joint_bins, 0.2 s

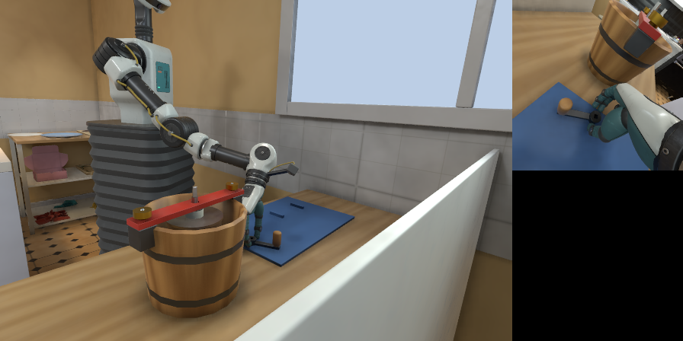R joints 42 0 37 -38 -85 115, 565 -342 24, 13 -4 -99, -29 -96 0, 32, tips 15 23 124, 24 71 125, 7 70 125, -10 40 66, -21 40 59. Torso joints 421. Base. Camera 769 -986 366, -29 93 -23, 95 30 4

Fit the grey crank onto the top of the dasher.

128 128 128 128 128 128 66 128 130 128 128 126 128 128 125 128 128 128 128 128 128 128 128 128 128 128
